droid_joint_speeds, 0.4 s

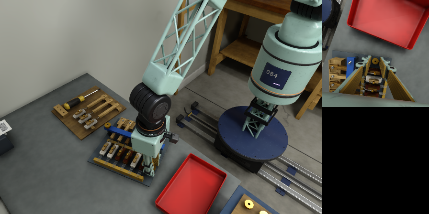R joints 9 59 86 0 35 -118, 906 -141 35, 0 0 -100, 95 32 0, 35. Torso joints 148. Base. Camera 1205 156 785, -53 -46 -72, -66 75 1

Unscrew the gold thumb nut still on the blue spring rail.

[0.00, -0.05, 0.01, 0.00, 0.05, 0.00, 0.80, 0.000, 0.000, 0.000, 0.000]
